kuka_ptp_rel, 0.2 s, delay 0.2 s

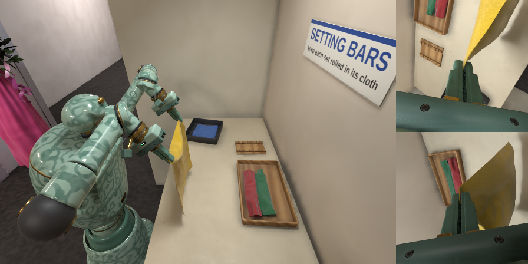R joints 148 36 -89 116 135 -113 28, 470 -124 340, 61 0 -79, -79 1 -61, 2. L joints 154 36 -97 112 -108 108 -50, 470 131 338, 52 1 -85, -85 0 -52, 2. Torso joints 226. Base. Camera 616 -607 786, -8 82 -57, 100 5 -5

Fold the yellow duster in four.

R: PTP_REL {A1 -2.85, A2 0.82, A3 -0.69, A4 1.61, A5 -3.12, A6 1.40, A7 0.04}
R: GRIP(0.0)
L: PTP_REL {A1 -2.48, A2 0.79, A3 -0.95, A4 2.04, A5 -2.03, A6 -2.20, A7 2.26}
L: GRIP(0.0)
